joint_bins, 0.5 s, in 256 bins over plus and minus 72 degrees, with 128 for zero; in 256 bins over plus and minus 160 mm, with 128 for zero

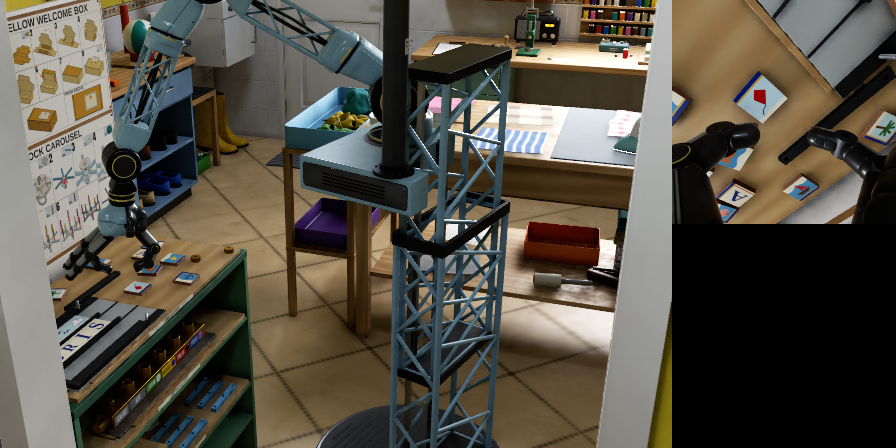R joints -36 53 10 104 -18 20 1, 544 466 61, 5 8 -100, 53 84 9, 49, tips 0 -37 158, 30 125 157, 0 35 160, -30 124 157. Torso joints 687. Base. Camera -978 1643 978, 55 -74 -40, -80 -59 -1

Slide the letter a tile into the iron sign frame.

138 127 117 129 144 128 148 82 128 128 128 128 128 128 128 128 128 128 128 128 128 128 128 128
